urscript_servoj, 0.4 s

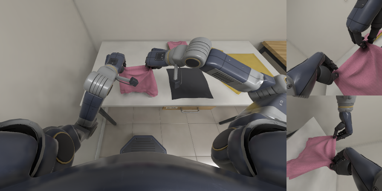R joints 47 81 -76 117 67 -57 -15, 479 -51 1050, 53 0 -85, 21 97 13, 0, tips 20 46 124, 20 63 126, 5 55 127, -12 50 122, -28 52 109. L joints 26 30 -54 132 -7 -87 24, 479 104 1050, 53 0 -85, -84 14 -53, 0, tips 14 -35 124, 22 -50 126, 2 -49 126, -13 -47 122, -28 -49 109. Torso joints 565. Base. Head 0 60. Camera 100 0 1409, 50 0 -87, 0 -100 0
servoj([0.8196, 1.4158, -1.3309, 2.0357, 1.1734, -0.9885, -0.2630]) # right
rq_move(255) # right
set_thumb([0.020, 0.046, 0.124]) # right
set_index([0.020, 0.063, 0.126]) # right
set_middle([0.005, 0.055, 0.127]) # right
set_ring([-0.012, 0.050, 0.122]) # right
set_little([-0.028, 0.052, 0.109]) # right
servoj([0.4621, 0.5189, -0.9341, 2.3016, -0.1197, -1.5212, 0.4253]) # left
rq_move(255) # left
set_thumb([0.014, -0.035, 0.124]) # left
set_index([0.022, -0.050, 0.126]) # left
set_middle([0.002, -0.049, 0.126]) # left
set_ring([-0.013, -0.047, 0.122]) # left
set_little([-0.028, -0.049, 0.109]) # left
set_torso([0.565])
set_base([0.000, 0.000, 0.0000])
set_head([-0.0015, 1.0483])

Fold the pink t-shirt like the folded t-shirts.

servoj([0.7632, 1.4040, -1.3683, 1.8945, 1.2493, -0.9641, -0.3397]) # right
set_thumb([0.020, 0.079, 0.105]) # right
set_index([0.020, 0.042, 0.118]) # right
set_middle([0.005, 0.041, 0.120]) # right
servoj([0.4728, 0.5455, -0.8884, 2.1899, -0.0246, -1.4894, 0.4092]) # left
set_thumb([0.020, -0.070, 0.107]) # left
set_index([0.018, -0.029, 0.115]) # left
set_middle([0.006, -0.037, 0.119]) # left
set_base([0.000, 0.000, -0.0001])
set_head([-0.0003, 1.0463])
